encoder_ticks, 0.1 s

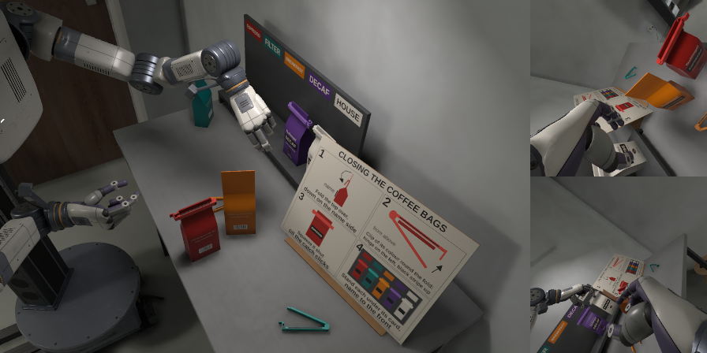R joints 55 56 -121 135 115 87 23, 407 -125 210, 65 75 8, 76 -65 0, 22, tips 15 21 124, 15 73 125, 7 44 74, -10 40 66, -21 39 59. L joints 62 7 -36 72 42 -79 -42, 709 29 247, 38 19 -91, -35 94 5, 45, tips 15 -12 124, 23 -72 125, 6 -73 125, -10 -40 66, -21 -39 60. Torso joints 715. Base. Camera 745 -743 891, -2 71 -71, 100 4 1
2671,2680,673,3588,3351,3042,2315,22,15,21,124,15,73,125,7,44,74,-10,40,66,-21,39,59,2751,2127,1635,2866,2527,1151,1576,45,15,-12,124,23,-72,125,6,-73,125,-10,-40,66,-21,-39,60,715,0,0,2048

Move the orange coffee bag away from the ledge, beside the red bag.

2629,2686,668,3603,3315,3105,2297,22,15,21,124,15,73,125,7,44,74,-10,40,66,-21,39,59,2813,2055,1670,2734,2638,1076,1548,32,15,-23,124,23,-68,125,6,-69,125,-10,-40,65,-21,-39,59,717,0,0,2048
